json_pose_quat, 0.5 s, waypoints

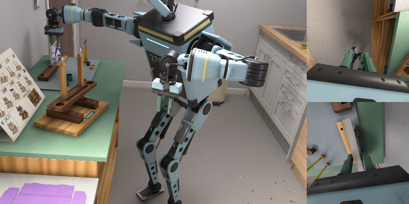R 347 -809 126, 0 0 -100, 77 -63 0, 31. L 381 328 180, 0 -1 -100, 50 -86 0, 32. Base. Camera 1156 1114 765, -60 -66 -45, -77 64 8
{"right": {"position": [0.347, -0.809, 0.126], "rotation": [0.000, 0.903, 0.429, 0.000], "gripper": 0.031}, "left": {"position": [0.381, 0.328, 0.180], "rotation": [0.002, 0.965, 0.262, -0.002], "gripper": 0.032}, "base": [0.000, 0.000, 0.000]}

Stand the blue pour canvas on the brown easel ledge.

{"right": {"position": [0.348, -0.809, 0.126], "gripper": 0.018}}
